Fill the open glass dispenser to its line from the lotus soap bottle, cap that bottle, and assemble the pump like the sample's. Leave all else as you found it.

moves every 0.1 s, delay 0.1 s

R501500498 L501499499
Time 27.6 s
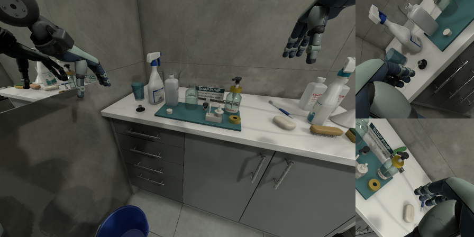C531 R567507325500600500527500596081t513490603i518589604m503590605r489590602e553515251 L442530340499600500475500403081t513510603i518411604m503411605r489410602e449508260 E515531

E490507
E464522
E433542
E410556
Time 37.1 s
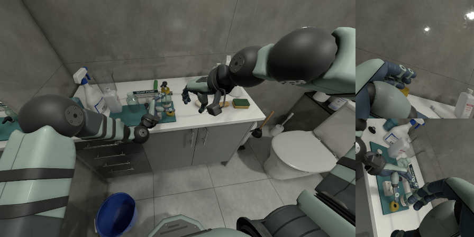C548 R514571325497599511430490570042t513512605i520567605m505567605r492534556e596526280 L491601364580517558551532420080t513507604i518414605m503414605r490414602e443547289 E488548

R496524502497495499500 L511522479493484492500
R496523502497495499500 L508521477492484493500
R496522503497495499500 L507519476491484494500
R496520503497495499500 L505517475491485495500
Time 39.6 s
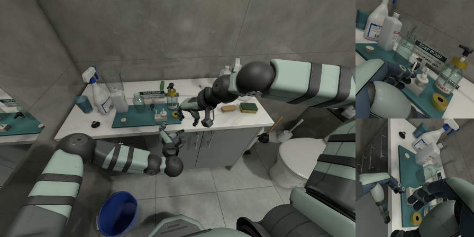C548 R511592329500600501419499559042t513512605i520567605m505567605r492534556e595534288 L496620344545526585588500453080t513507604i518414605m503414605r489414602e432581293 E488548

B536485568
B539484573
B541483576
B541483577
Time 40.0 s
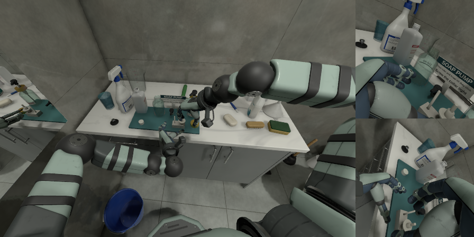C548 R511592328500600500419500559042t513512605i520567605m505567605r492534556e595534285 L496620344545526585588500453080t513507604i518414605m503414605r489414602e433581292 E488548

B540483575
B537484571
B534486564
B529488554
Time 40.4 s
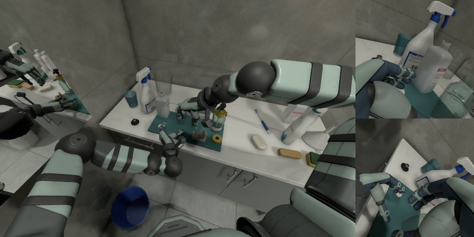C548 R511593328500600500419500559042t513512605i520567605m505567605r492534556e593534289 L496620343545526585588500453080t513507604i518414605m503414605r489414602e431581291 E488548

B522490542
B515493529
B508496515
hold
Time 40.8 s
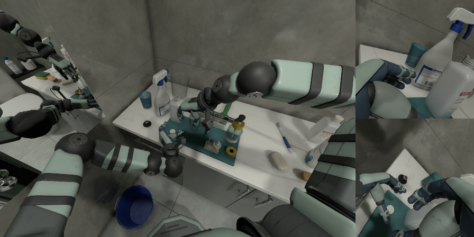C548 R511592328500600500419500559042t513512605i520567605m505567605r492534556e594534287 L496620343545526585588500453080t513507604i518414605m503414605r489414602e432580291 E488548

hold
hold
hold
hold
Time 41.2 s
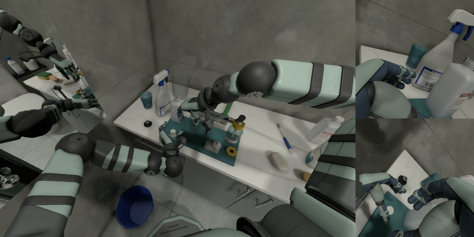C548 R511592328500600500419500559042t513512605i520567605m505567605r492534556e594534290 L496620343545526585588500453080t513507604i518414605m503414605r489414602e432581292 E488548

R495509506 L496500497
R491519512 L493499492
R486529519500497500500 L489499488
R482536524500495500500 L485499486
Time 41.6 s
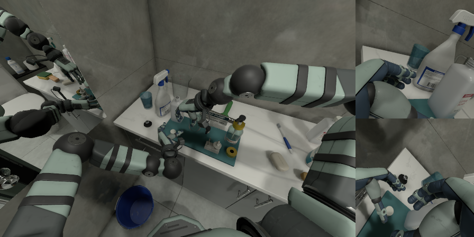C548 R509598332500600500419500558042t513512605i520567605m505567605r492534556e592535292 L495620342545526585588500453080t513507604i518414605m503414605r489414602e431580292 E488548

R480541527500494500500 L483499484
R479542527500493500500 L483499483
R480541526500493500500 L485499484
R481539525500493500500 L488499488
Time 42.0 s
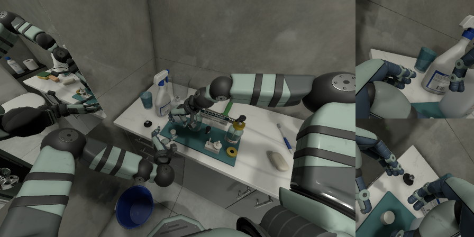C548 R501615344500600500414500550042t513512605i520567605m505567605r492534556e583542302 L488620335545526585588500453080t513507604i518414605m503414605r489414602e428574291 E488548

R485533521500495500500e478524518 L494500493
R488525515 L498500497
R494513507501499501500
R498504501 L500499498
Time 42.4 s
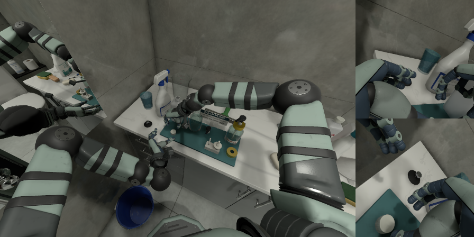C548 R495628352501600499411501545042t513512605i520567605m505567605r492534556e573551309 L486620333545526585588500453080t513507604i518414605m503414605r489414602e427572291 E488548

R500499499
hold
hold
hold
hold
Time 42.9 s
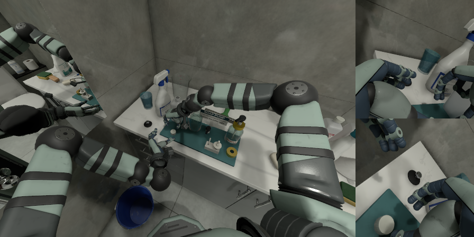C548 R495628352500600500411500545042t513512605i520567605m505567605r492534556e573552310 L486620333545526585588500453080t513507604i518414605m503414605r489414602e427572291 E488548

L500499498
hold
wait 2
R500512499
R500524499
